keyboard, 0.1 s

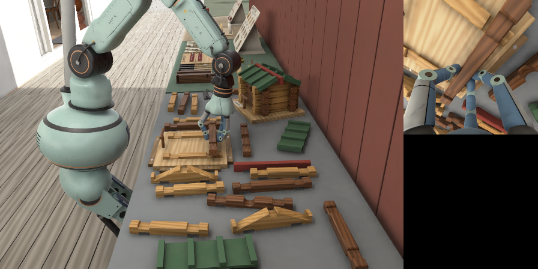R 24 546 1109, -16 99 -1, 99 16 4, 19, tips 0 -30 147, 4 8 146, -13 7 144. Base. Camera 604, -2 43 90, 100 5 0

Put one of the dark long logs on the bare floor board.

> a2 f4 w1 x15
